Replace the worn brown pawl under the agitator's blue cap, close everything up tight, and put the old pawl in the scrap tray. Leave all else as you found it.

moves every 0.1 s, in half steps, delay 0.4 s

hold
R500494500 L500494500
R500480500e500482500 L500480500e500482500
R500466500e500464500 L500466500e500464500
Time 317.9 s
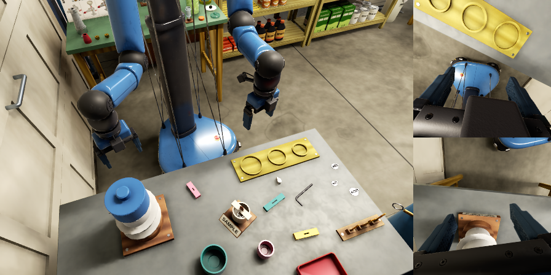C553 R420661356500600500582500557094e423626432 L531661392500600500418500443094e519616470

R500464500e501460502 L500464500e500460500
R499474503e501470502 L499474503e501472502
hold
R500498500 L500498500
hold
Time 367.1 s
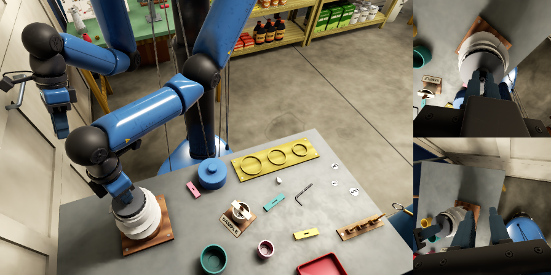C553 R391623349487590459437524574027e417621431 L433648316500600500421500562012e484597376

L500498500501384502500
L500498500501384502500
L500498500500384500500
L500498500500384500500
L498498501500384500500
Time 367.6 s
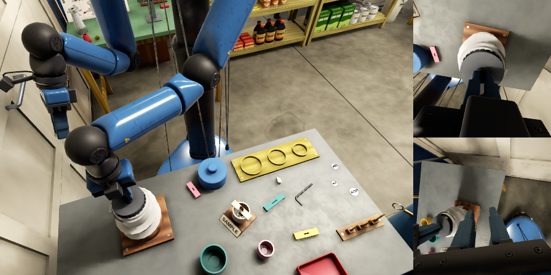C553 R391623349487590459437524574027e417621431 L433648316500600500410501457012e484597376

L498498501500384500500
L500498500500384500500
L500498500500392500510
L500498500500432500507
hold
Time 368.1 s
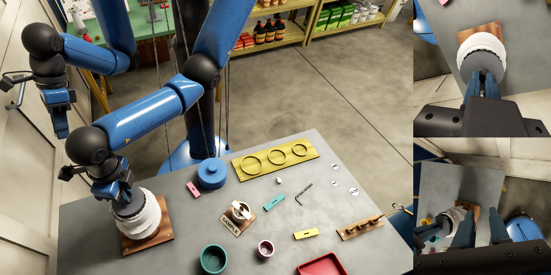C553 R391623349487590459437524574027e417621431 L433648316500600500499500400012e485597376

hold
hold
hold
L500500500500508500500
L500500500500550500500
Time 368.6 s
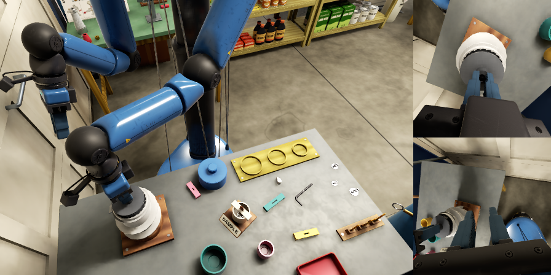C553 R391623349487590459437524574027e417621431 L433648316500600500559500419016e485597376

L500500500500594500500
L501500502500612500500
L501500502500614500500
L500500500500616500500
L500500500500616500500
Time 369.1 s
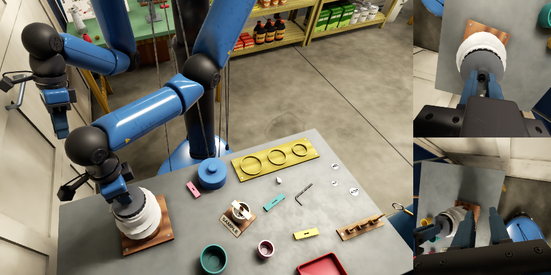C553 R391623349487590459437524574027e417621431 L433648316500600500535500406019e485597376

L500500500500616500500
L501500502500616500500
L500498500500616500500
L500498500500616500500
L500500500500616500500
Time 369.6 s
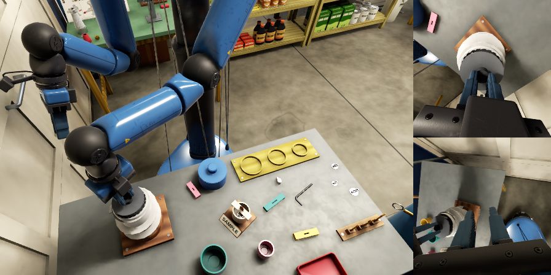C553 R391623349487590459437524574027e417621431 L433648316500600500432500427019e484597376

L501500502500616500500
L500500500500616500500
L500500500500616500500
L500498500500616500500
L500498500500616500500
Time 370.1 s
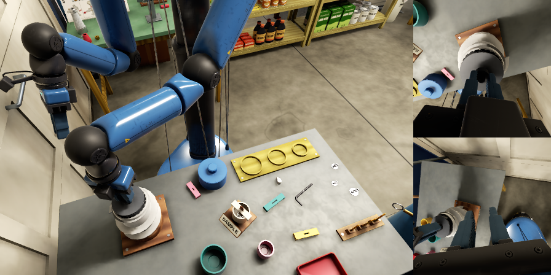C553 R391623349487590459437524574027e417621431 L433648316500600500404500529019e484597376

L500500500500616500500
L501500502500616500500
L501500502500616500500
L500500500500616500500
L500498500500616500500
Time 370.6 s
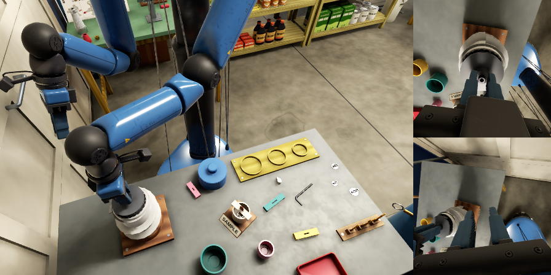C553 R391623349487590459437524574027e417621431 L433648316500600500484500599019e484597376

L500498500500616500500
L500500500500616500500
L500500500500616500500
L500500500500616500500
L500500500500608500481
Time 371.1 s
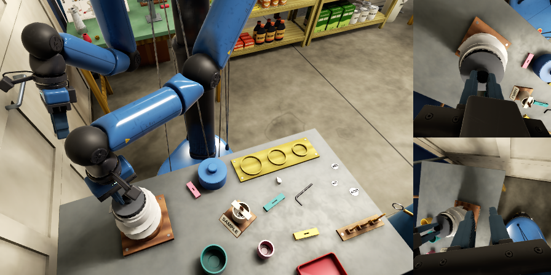C553 R391623349487590459437524574027e417621431 L433648316500600500574500567019e484597376

L500498500500568500500
hold
hold
hold
hold
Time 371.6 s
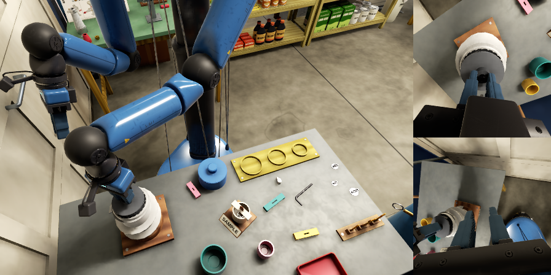C553 R391623349487590459437524574027e417621431 L433648316500600500591500459019e484596376

hold
hold
L499498503
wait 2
L499498503500452500500
L499498503500402500500
L499498503498384501500
L499498503498384501500
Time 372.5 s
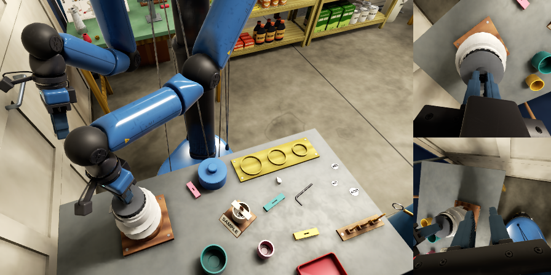C553 R391623349487590459437524574027e417621431 L433648316501600500590500456012e484597376

L498498501501382502500
L498498501501382502500
L496498502500384500500
L496498502500384500500
L496498502500384500500
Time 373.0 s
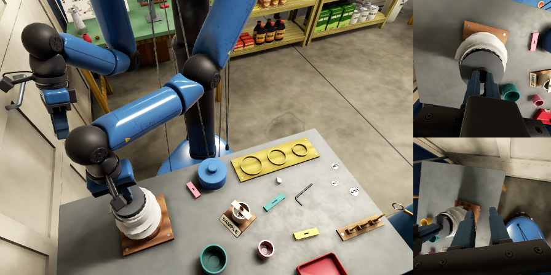C553 R391623349487590459437524574027e417621431 L433648316500600500589500545012e484597377

L496498502501382502500
L496498502499382503500
L496498502498384501500
L497498499500384500500
L497498499500382500500
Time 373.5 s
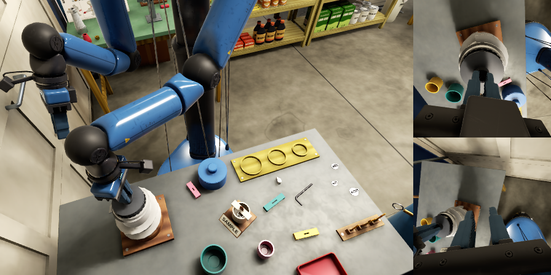C553 R391623349487590459437524574027e417621431 L433648316501600500499500600012e484597376

L497498499500382500500
L497498499498384501500
L497498499498384501500
L497498499498382501500
L497498499499384503500
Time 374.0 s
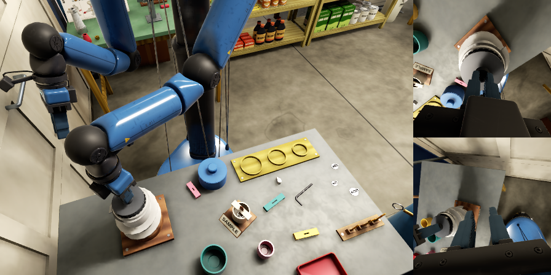C553 R391623349487590459437524574027e417621431 L433648316501600500410500543012e484597376

L497498499499384503500
L497498499500384500500
L500498500500384500500
L500498500498384501500
L500498500500384500500
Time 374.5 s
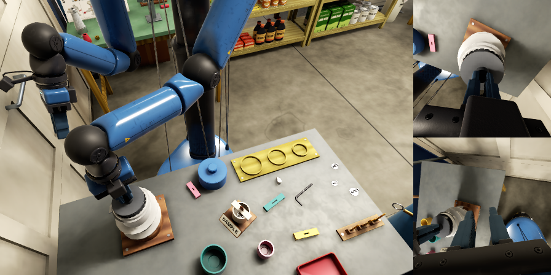C553 R391623349487590459437524574027e417621431 L433647316500600500422500438012e484597376

L500498500500384500500
L498498501500392500510
L498498501500434500507
L498498501500478500500
hold
